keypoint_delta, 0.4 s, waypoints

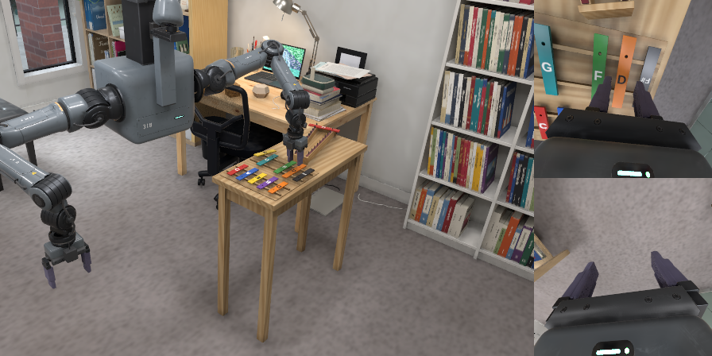R -519 954 1070, 0 100 0, 71 0 70, 94. L 176 937 1841, 8 99 11, 79 0 -62, 40. Base. Camera 1808, 3 49 87, 100 -6 0

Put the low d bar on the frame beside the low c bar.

R500500500 L500544501500499501500499501 B500500500
